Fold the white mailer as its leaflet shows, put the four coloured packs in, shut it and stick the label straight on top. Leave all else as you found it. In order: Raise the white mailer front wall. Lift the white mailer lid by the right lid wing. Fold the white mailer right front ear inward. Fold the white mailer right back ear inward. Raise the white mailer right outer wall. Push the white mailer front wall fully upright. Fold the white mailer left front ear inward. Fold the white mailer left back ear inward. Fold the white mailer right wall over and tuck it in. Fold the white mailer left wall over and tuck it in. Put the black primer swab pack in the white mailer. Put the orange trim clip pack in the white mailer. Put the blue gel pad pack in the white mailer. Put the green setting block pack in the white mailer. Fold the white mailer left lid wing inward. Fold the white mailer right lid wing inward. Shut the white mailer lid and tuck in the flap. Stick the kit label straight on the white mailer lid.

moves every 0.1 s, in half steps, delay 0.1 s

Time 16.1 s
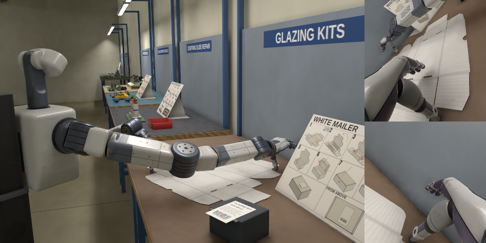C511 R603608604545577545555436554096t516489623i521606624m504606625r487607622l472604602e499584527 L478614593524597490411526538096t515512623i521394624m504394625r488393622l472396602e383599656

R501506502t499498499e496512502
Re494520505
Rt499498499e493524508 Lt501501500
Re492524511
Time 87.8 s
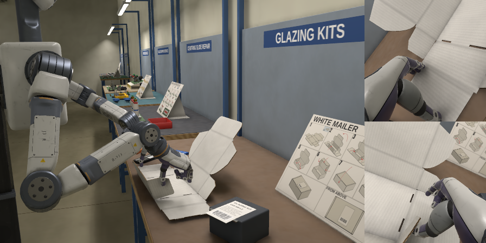C511 R492601525494596526597500523050t514502624i515590625m506543575r490540566l479539560e409583460 L466617617503600500402503520096t515512622i521394624m504395625r487393622l472396602e379544673

R472504558500488500500t503502501
R464508550501492502500 Lm501515502
R460514541
R457518531
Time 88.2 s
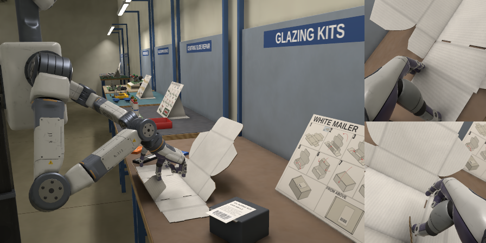C511 R487601536493597525596500529047t515504625i515590625m506543575r490540566l479539560e411585465 L466617617503600500402503520096t515512622i521394624m504395625r487393622l472396602e380544673

R461520521t502499500 Lm500514503
R463522515 Lt499495501
R473520513t501498500
R488512508
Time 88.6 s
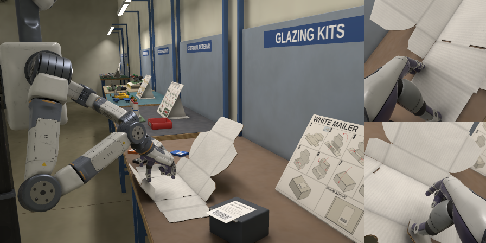C511 R477604541492597525596500529047t516505625i515590625m506543575r490540566l479539560e402586467 L466617617503600500402503520096t515512622i521394624m504395625r487393622l472396602e380544673

Rt500497499 Lt500495501m501514502
hold
Rt499498499
Lm500513502
hold
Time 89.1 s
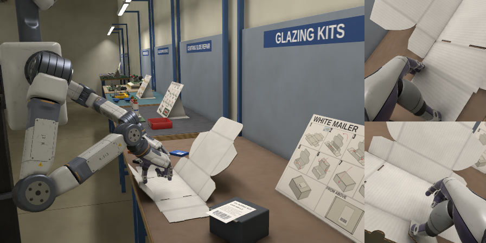C511 R475606541492597525596500529049t516503624i515590625m506543575r490540566l479539560e400586467 L466617617503600500402503520096t515512622i521394624m504394625r487393622l472396602e380544673

R504504503
Rt498498500
hold
Rt498499500 Lm500513503
hold
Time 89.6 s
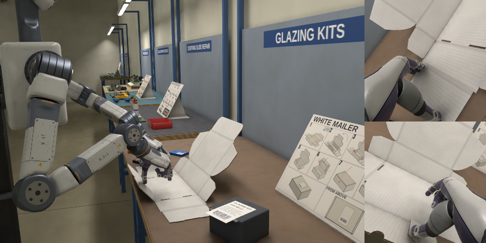C511 R475606541492597525596500529050t515502624i515590625m506543575r490540566l479539560e400586467 L466617617503600500402503520096t515512622i521394624m504394625r487393622l472396602e380544673

Lm500512503
hold
R511500504
R524492500
R539484495t500501500
R547482491
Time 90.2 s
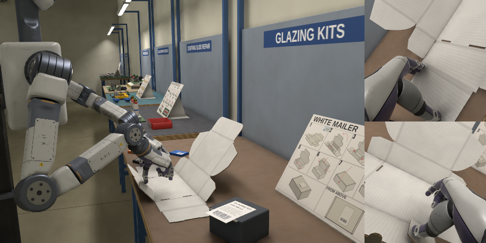C511 R477605541492597525596500529050t514502624i515590625m506543575r490540566l479539560e402586467 L466617617503600500402503520096t515511622i521394624m504394625r487393622l472396602e380544673

R547474487 Lm500512502
R543454479500498500500
R548446466503494501500
R557474442510488506500
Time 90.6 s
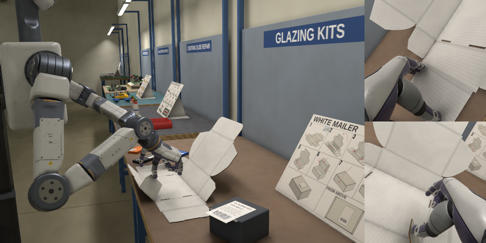C511 R486598537492596525595500530049t514503624i515590625m506543575r490540566l479539560e412585465 L466617617503600500402503520096t515511622i521394624m504394625r487393622l472396602e380544673

R564508421516482510500e516468446 Lt500496501
R568528410520478510500e510468451
R571534411520478510500e520470462
R572540417519480508500e535476475
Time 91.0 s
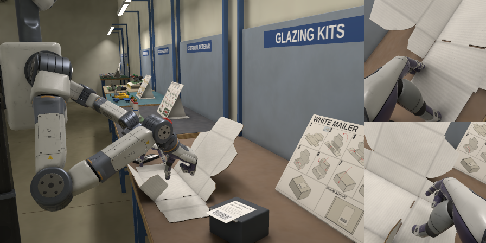C511 R497596521483593533591501542049t514503624i515590625m506543575r490540566l479539560e417579455 L466617617503600500402503520096t515512622i521394624m504394625r487393622l472396602e380544673

R574544436519482507500e548486495 Lm501511502
R578556478512488506500 Lt501495501
R575562522504494503500
R551552551 Lm500511503
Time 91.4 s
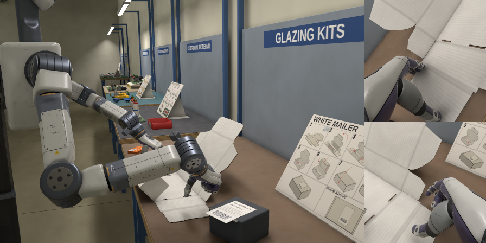C511 R512605508474587542585500553049t514503624i515590625m506543575r490540566l479539560e428576454 L466617617503600500402503520096t515512622i521394624m504394625r487393622l472396602e380544673

R520530557
R487502544
R465478523
R453468509496502497500 Lm500511503
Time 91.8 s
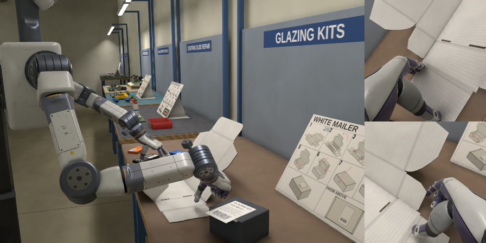C511 R517611517473587542584500554049t514503624i515590625m506543575r490540566l479539560e433578460 L466617617503600500402503520096t515511622i521394624m504394625r487393622l472396602e380544673

R450464506493500494500
R449466513484500490500i501500501
R449470524476500487500 Lt501496501m500510503
R455478537473500486500
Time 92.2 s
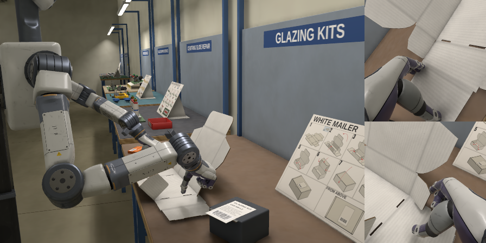C511 R506604518478590537585499553050t514503624i514591625m506543575r490540566l479539560e424577455 L466617617503600500402503520096t515511622i521394624m504394625r487393622l472396602e379544673

R460482547476504487500
R469488557486510493500i501499500e493520528 Lm500510502
R481494562495518498500
R493500565498528501500
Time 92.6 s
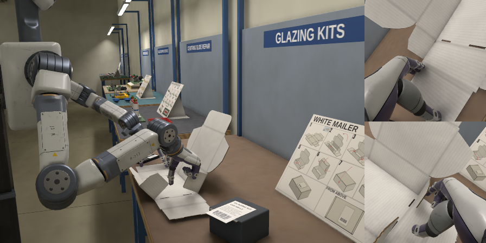C511 R497599526487597523587500550049t514503624i515591626m506543575r490540566l479539560e421578455 L466617617503600500402503520096t515511622i521394624m504394626r487393622l472396602e379544673

R502506565501532502500
R513512565500522500500
R522520560498512501500
R527528553 Lt502496501
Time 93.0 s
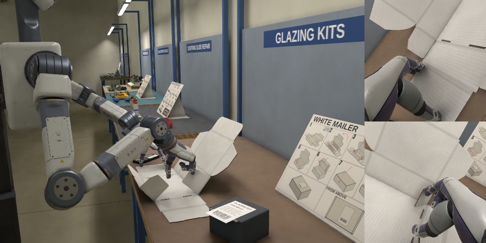C511 R497600539492597525595500532049t514503624i515590626m506543575r490540566l479539560e421585468 L466617617503600500402503520096t515511622i521394624m504394625r487393622l472396602e380544673

R529534544
R526534536 Lm500509502
R521526526
R505506506i500501500
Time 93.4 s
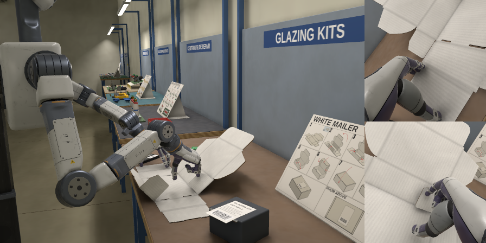C511 R502606548492597524595500530049t514503624i515590626m506543575r490540566l479539560e425588477 L466617617503600500402503520096t515511622i521394624m504394625r487393622l472396602e380544673

R492486488
R485478478
R486474476500500500500i499501500 Lm499509503
R487468473
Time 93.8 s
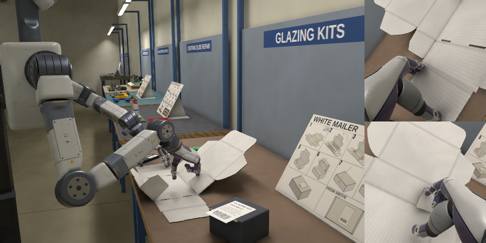C511 R500604546492597525595500530049t515503624i516591626m506543575r490540566l479539560e424587475 L466617617503600500402503520096t516511622i521394624m504394625r487393622l472396602e380544673

R489460472
R492450473i500499500
R497450479 Lt502496501
R500472491
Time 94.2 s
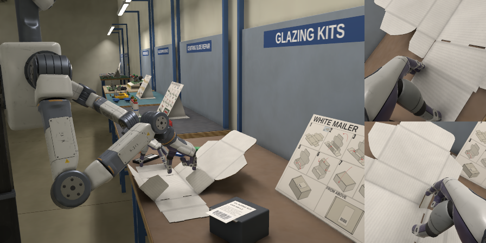C511 R497595539493597525595500530050t515503624i515591626m506543575r490540566l479539560e423585470 L466617617503600500402503520096t515511622i521394624m504394625r487393622l472396602e380544673

hold
hold
Lm500509502
Lt503496501
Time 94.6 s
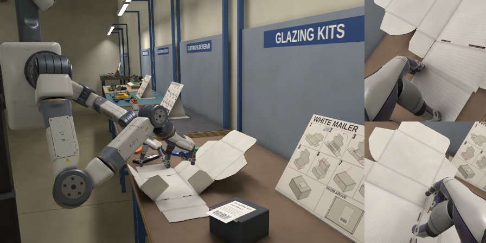C511 R496591538492597525595500530049t514503624i515591626m506543575r490540566l479539560e425585469 L466617617503600500402503520096t515511622i521394624m504394625r487393622l472396602e380544673

hold
Lm500508502
R507504497499496498500t501502499i501498497 L489534505
R511508481496482495500t501504499i501498500 L496504502
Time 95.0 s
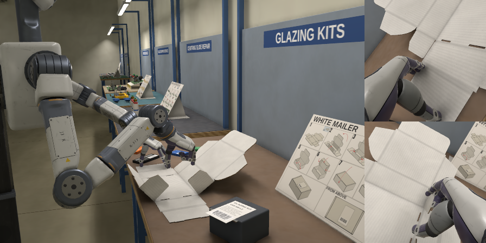C511 R496591538492597525595500530049t514503624i515591626m506543575r490540566l479539560e425585469 L466617617503600500402503520096t516511622i521394624m504394625r487393622l472396602e380544673

R515512466494472492500t501512500i501490501m500500498r500500499l500500499 L503466501t503495502i500502501m499512503r500503500l500502501
R513514458493468490500t500502496i500497495m500501500r500500501l501500500 L504422500t500498501m499512502e508454516
R512512455495466489500t499501493i499498492r500500501 L503396492500504500500t498501501m500500499e509440520
R509510454495466489500i499502492m500500501r500500501l500500501 L502402477500516500500t497503500m500493498
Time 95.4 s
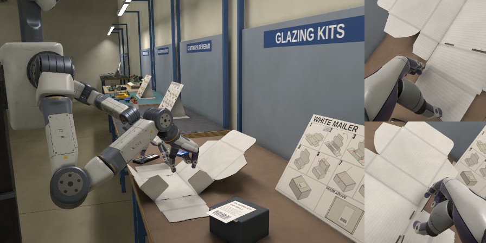C511 R499593532493598519589497546037t516511623i516583625m506543574r490540566l479539559e425580460 L466609617501600500402501519092t518507624i521396625m503404628r488395622l472397603e380539674

R510512455493466490500t500502491i500499492 L507428463499528503500t498500500i500502500m501495498r500502500l500501501
R512514459493468490500t500505494i500497496 L511460457499534503500t499499500i500502501
R515516457495468489500t501509498i501492499m500500498r500500498l500500498 L514484456500536500500
R514518454495466489500t501504494i501496494m500500499r500500499l501500500 L512494455500538500500
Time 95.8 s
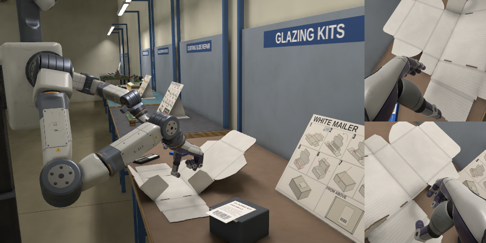C511 R501595522497599514574493567036t515512613i515582614m506543575r490540567l478539560e424573449 L467593611500600500407500536095t515508624i521398625m504399625r488397622l472398604e385530676

R513522447493466490500t500506498i500494499m500500499r500500498l501500499e498472472 L509498454500538500500t500497501i500502500r500503500l500502501
R516532440493468490500t499497498i499503497m500500501r500500501l500500501 L509500454500536500500t500491502i500505501m500502500
R518548434496472491500t499498501i499501499 L512500455500536500500t500497501i500501500m500501500
R520564431497480495500t501508499i502491496m500500498r500500499l500500499 L512502455500538500500t500491501i500503501m500503500
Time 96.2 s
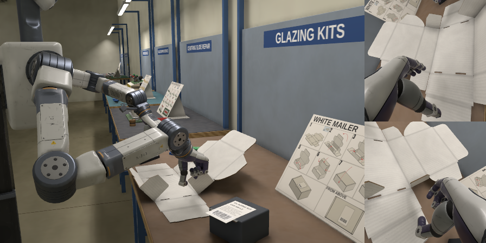C511 R504600511502600509555491583027t515518610i515577612m506543573r490540565l479539559e424567443 L469592601500600500420500560090t515505625i521401626m504399625r488400622l472400605e393527672

R520572435498490496500t501500500i500500499m500500501r499500500l501500500 L512500455500538500500t500502499i500501500m499500500r500502500l500502501
R517570443497496499500t501508498i501493498m500500499r500500498l500500498 L509500454500538500500t500492501i500505501m500503500e542498471
R512554459t501497497i500504499m500500501r500500501l500500501 L509500454500536500500t500504499i500499499m500502500l500499500e541500470
R506528480t500498497 L511504453500538500500t500495500i500501500m500503500r500501500l500501500e539510466
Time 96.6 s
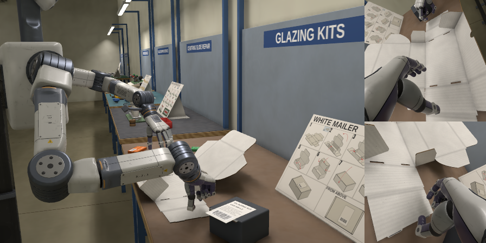C511 R508614497504600508546491588024t516520609i516574609m506543574r490540565l479539559e422566442 L471592591500600500440500580083t515500626i521403626m504401625r488402622l472402606e401526667

R502508495m500500501 L513514452500536500500t500505498i500498499m500501500e540522459
L512536446498536501500t500497500i500502500m500503500e540532453
L513560447498530501500t500505499i500500499m500499500
L512582459500516500500m500499500
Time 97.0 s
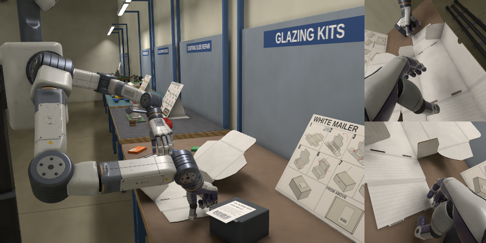C511 R509617494504600507546492588027t516518607i516576608m506543574r490540566l479539560e422567442 L474595580500600500464500593081t515500625i521404626m504404625r488403622l473406607e410530658

L508588474t500501500i500499500m500501500r500502500l499498499
L503578488t500494501i500502501m500503500
L501554497t500498500i500502500m500501500
L500536500t500494500i500505500m500501500
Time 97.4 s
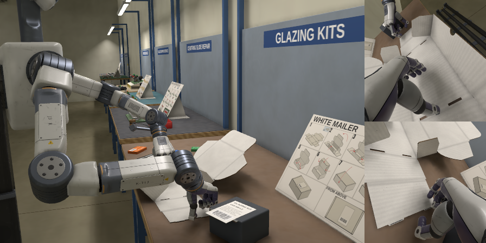C511 R509618494504600507546492588027t516518607i516576608m506543574r490540566l479539560e422567442 L476612574499600500470500596081t515500625i521404626m504405625r488404622l473407608e413541650

L500524500t500490500i500507500m500502500
L500524500t499503500i500499500m500499501e500504496
L498532501t499503500i500497500
L499542503t499503500i500495500
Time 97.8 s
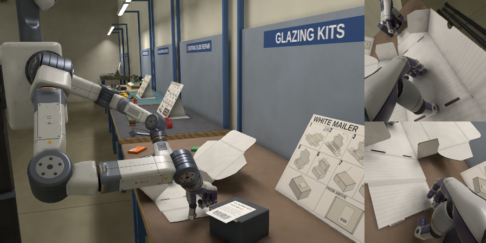C511 R509617494504600507546492588027t516518607i516576608m506543574r490540566l479539560e422567442 L476616574500600500470501595076t516499625i521409626m504407625r488404622l473408608e413543648

R505504502 L498548505i500493499m499496500
Lt499502499i500491499
Li500490498m499495500
Li500489498
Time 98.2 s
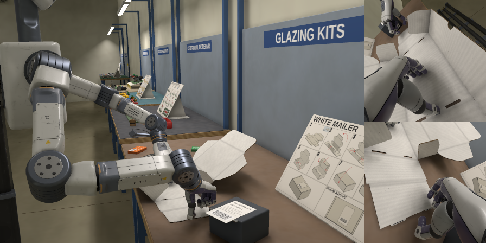C511 R508617494504600507546492588027t516518607i516576608m506543574r490540566l479539560e422567442 L476616573501600499470501595078t516502625i521411626m504406625r488404622l473408608e413543647

Lt498501500i500488499
Lt498500500i500492499m500497501
Li500502501
R507502501 Lt498497501i500505501m500495503
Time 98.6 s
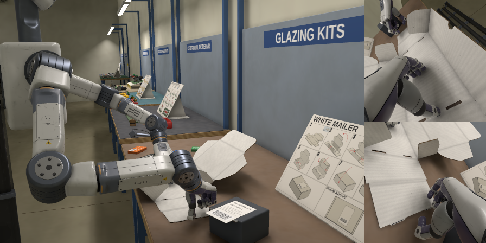C511 R508617494504600507546492588027t516518607i516576608m506543574r490540566l479539560e422567442 L476617572501600500470500595086t516504624i521400625m504407623r488404622l473408608e414543647

Lt498496501i500505501m500495503
Li500505501
Lm499494503
R508504503 Lt497495500i500504500
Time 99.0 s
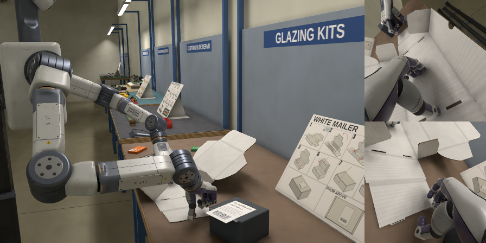C511 R508617494504600507546492588027t516518607i516576608m506543574r490540566l479539560e422567442 L476616572501600500470501595084t516504624i521403625m504407624r488404622l473407608e413543647

Lt497494501i500504500m499493503
R508510503 Li500504500
R507518506 L496546511502502504500t497494501m499493503
R508524507500498500500 Li500499500
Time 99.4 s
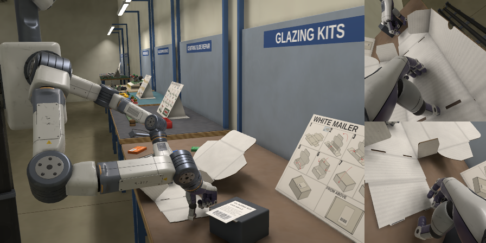C511 R509618494504600507546492588027t516518607i516576608m506543574r490540566l479539560e422567442 L476616573502600499470501595081t516503624i521407625m504406625r488404622l473407608e413543647

R508524507 Lt496494501i500498500
R506518508 L497548508
R505512511 L496548506t496493501m500493502
R502510514 L495548504503500505500
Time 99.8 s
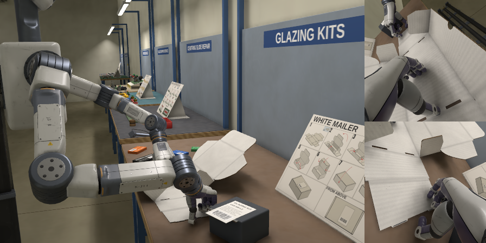C511 R509621495505600507546491589027t516518606i516576608m506543574r490540566l479539560e423568444 L476616573502600499470502595082t516503624i521406625m504406625r488404622l473407608e413543648

R502510514t501500500 L495548504503498505500m500492502
R502510513
R500510513 L497548504t497492500m499491502l500497499
R502510513t503501500 Lt497491500
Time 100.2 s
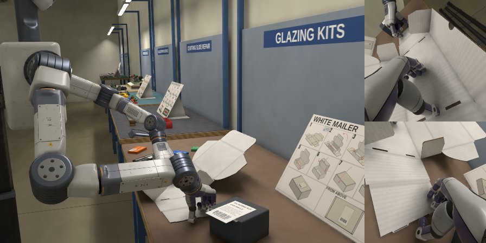C511 R508621497505600507546492589028t514517607i516576608m506543574r490540566l479539560e423569444 L476616572502600499468502595082t515503624i521406625m504407625r488404622l473407608e413543648

L495548504t497490501m499490502
R503510512t506501500 Lt497489501
Rt506502499 Lt498488501m500489502
Rt507502499 Lm500488502
R502506510t507503499 Lt498487501
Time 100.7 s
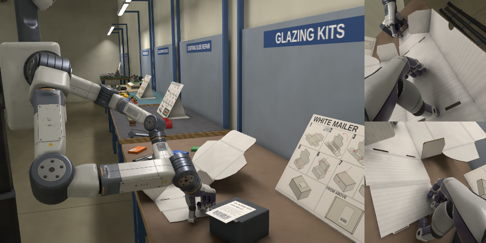C511 R508621497505600507545492589029t513516607i516576608m506543574r490540566l479539560e423569444 L476616572502600499468502595083t514504624i521406625m504407625r488404622l472404607e413544648

R502498510t508503499 Lm500488502
R502492513 Lt499487502m500488502
R501486515t508504498 Lt498486502m499487502
R498480519t508504497
R496476524 Lt499485502
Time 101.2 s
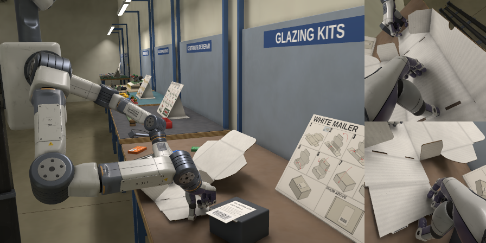C511 R508618497505600507545492589029t514516608i516576608m506543574r490540566l479539560e423568444 L476616572502600499468502595083t514504624i521406625m504407625r488404622l472404607e413543648

R494472529t509505497 Lt499485501m499486502
R494472534t510505497 Lt499484501
R494474538t510505497 Lm499485502
R492480544 Lt499484501
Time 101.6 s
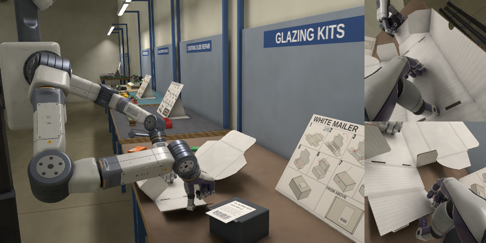C511 R507611499505600507545492589028t514517607i516576608m506543574r490540566l479539560e424566442 L476616572502600499468502595082t514503624i521406625m504406625r488404622l472404607e413543648

R491492546t510504497 Lt499484501
R491506546t508502498 Lt500484501m500486501
R492518544
R495524540t504496501 Lm500487500
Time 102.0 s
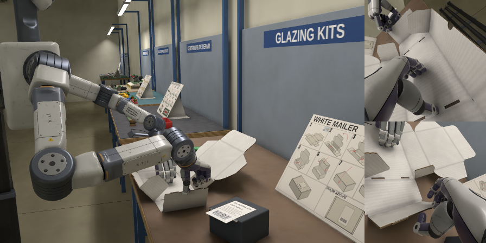C511 R505604507505600507545491589021t521524603i516576608m506543574r490540566l479539560e425565442 L476616573502600499468502595081t514501624i521406625m504404626r488404622l472404607e413543648

R494526538t503494502 Lm500488500
R496526533t501492503
R508538489t499490504 Lt501487501m500489500
R529542440t497492502e481500493 Lm499490501
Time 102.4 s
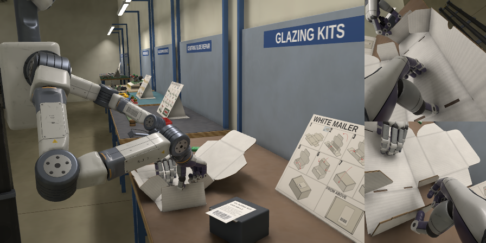C511 R502605515504600507545492589024t525521605i516576608m506543574r490540566l479539560e426568444 L476616573502600500468501595081t514500624i521406625m504403625r488404622l472404607e413543648

R531546415506496499500t493497501e478496491 Lt500487501
R522550421512492501500t493501500m500501504
R515528448521486497500m500500503 Lt501488501m500491501
R510486471527482492500
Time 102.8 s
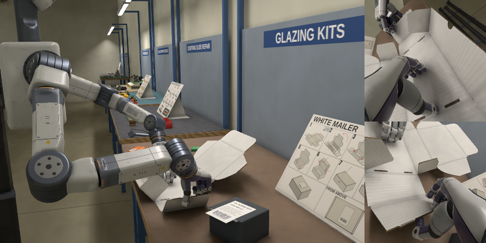C511 R506611501506599512543487589029t519516607i516576608m506544574r490540566l479539560e422567443 L476616573502600500468501595081t515501624i521406625m504404625r488404622l472404607e413543648

R502470481531480490500t499501500
R501468484531480490500 Lm498490501
R504470485531480490500
R504472485531482492500
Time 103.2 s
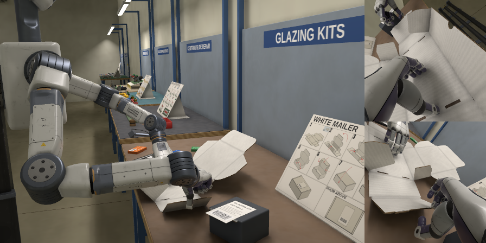C511 R506605497510594534528465589027t516518607i516576608m506543575r490540566l479539560e419569444 L476616573502600500469501595081t515501624i521406625m504404625r488404622l472404607e413543648

R504482489522488494500 Lm499490502
R507498497508494498500
R509504500
Lt500486501m498491502
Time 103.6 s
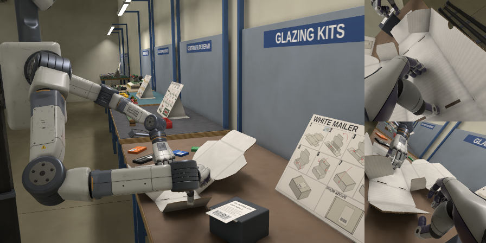C511 R505600496512587549518450585027t516518607i516576608m506543575r490540566l479539560e420571446 L476616573502600500469501595082t515501624i521406625m504404625r488404622l472404607e413543648

hold
hold
R508508498
R508512498
hold
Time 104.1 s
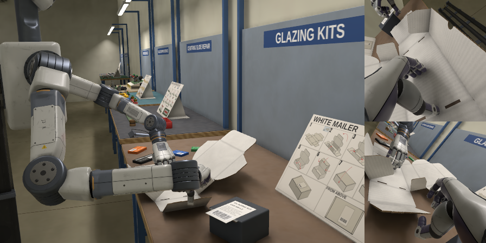C511 R505600496511587548518450585027t516518607i516576608m506543575r490540566l479539560e420571446 L476616573502600499469501595082t515502624i521406625m504405625r488404622l472404607e413543648

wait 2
Rt500499502i499501503m500500501
Rt501495509i499508511m499501513r500500503l501499501
Rt503484515i502519516m498512533r499503528l501498516
Rt499476514i504523512m498542546r497530552l499512540 Lt501485501
